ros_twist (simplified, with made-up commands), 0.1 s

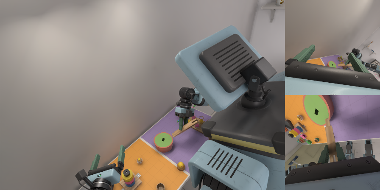R 405 -27 172, -22 52 -82, -27 -84 -46, 22. L 427 420 397, 70 -71 -7, -65 -68 34, 110. Base. Camera -15 535 951, 65 -49 -58, -68 -72 -16

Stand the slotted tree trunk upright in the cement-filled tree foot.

right_twist: {linear: {x: 0.074, y: 0.056, z: 0.022}, angular: {x: 0.01, y: 0.49, z: -0.50}}
right_gripper: {position: 0.000}
left_twist: {linear: {x: 0.000, y: 0.000, z: 0.000}, angular: {x: 0.00, y: 0.00, z: 0.00}}
left_gripper: {position: 0.110}
cmd_vel: {linear: {x: 0.000, y: 0.000}, angular: {z: 0.00}}
